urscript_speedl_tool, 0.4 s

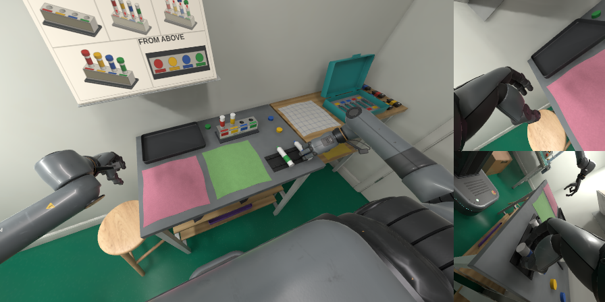R 374 576 444, -13 93 33, -93 0 -37, 26, tips 17 25 123, 25 68 124, 6 67 124, -13 40 66. L -384 491 290, 0 100 0, 38 0 -92, 48, tips 17 -15 124, 26 -79 125, 6 -79 124, -13 -40 67. Base. Head -22 51. Camera 1411, 0 78 63, 100 0 0

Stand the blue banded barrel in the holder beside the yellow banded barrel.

speedl(in_tool([0.002, 0.000, 0.003, 0.00, 0.00, 0.00]), a=5) # right
rq_move(204) # right
set_thumb([0.000, -0.004, 0.000]) # right
set_index([-0.001, -0.014, 0.000]) # right
set_middle([0.000, -0.017, 0.000]) # right
set_ring([0.000, 0.000, 0.000]) # right
speedl(in_tool([0.000, 0.000, 0.000, 0.00, 0.00, 0.00]), a=5) # left
rq_move(126) # left
set_thumb([0.000, 0.000, 0.000]) # left
set_index([0.000, 0.000, 0.000]) # left
set_middle([0.000, 0.000, 0.000]) # left
set_ring([0.000, 0.000, 0.000]) # left
set_base([0.000, 0.000, 0.000])
set_head([0.00, 0.00])
